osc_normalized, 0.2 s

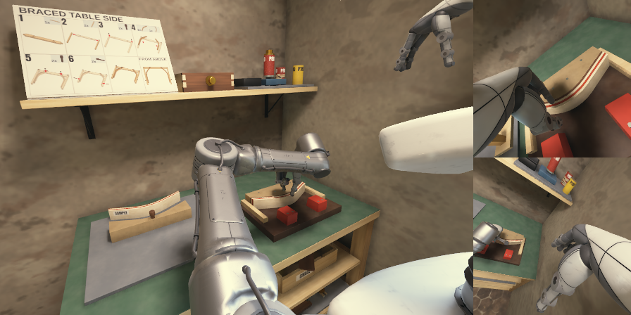R 468 -324 559, 0 0 -100, 100 0 0, 104, tips 9 -10 133, 25 112 135, 7 113 135, -11 113 131. L 692 -76 119, 0 0 -100, -95 -32 0, 17, tips 15 -28 134, 16 -75 135, 7 -47 80, -11 -44 71. Base. Camera -45 267 525, 93 -18 -32, -20 -98 -3

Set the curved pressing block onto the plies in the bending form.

[0.002, 0.006, 0.001, 0.000, 0.000, 0.000, -1.00, 0.000, 0.000, 0.000, 0.000, 0.000, 0.000, 0.000, 0.000, 0.000, 0.000, 0.000, 0.000, 0.020, 0.293, 0.009, 0.000, 0.000, 0.000, 0.67, 0.000, 0.000, 0.000, 0.000, 0.000, 0.000, 0.000, 0.000, 0.000, 0.000, 0.000, 0.000, 0.000, 0.000, 0.000]
